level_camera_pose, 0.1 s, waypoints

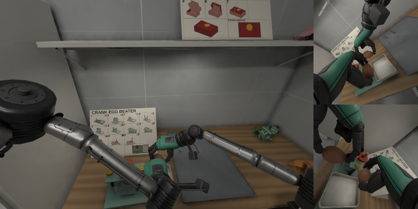R 10 496 397, -25 97 3, -96 -26 13, 49, tips 15 14 124, 24 77 125, 6 78 125, -10 43 55, -22 42 51. L 12 467 285, -3 98 21, 12 21 -97, 49, tips 15 -15 124, 23 -80 125, 6 -77 125, -10 -43 56, -22 -41 51. Base. Head 0 28. Camera 1534, 0 47 88, 100 0 0
R503624349475597503404474513049t500500500i500500500m500500500r500500500l500500500 L503617321497598521512521403049t500500500i500500500m500500500r500500500l500500500 B500500500 E500500

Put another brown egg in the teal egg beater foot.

R501637356463593505408463512034t501513499i499494499m500494499r500499500l501500500 L503617321497598521512521403035t500488499i499503500m500507499r500501500 E499501
